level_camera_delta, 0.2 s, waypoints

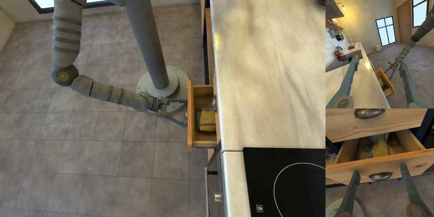R -22 879 372, 81 58 -5, -6 0 -100, 124. L 127 422 753, -39 7 -92, -83 41 39, 124. Camera 976, -14 90 42, 99 16 0

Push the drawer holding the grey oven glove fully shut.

R594499493500500500500 L500500500
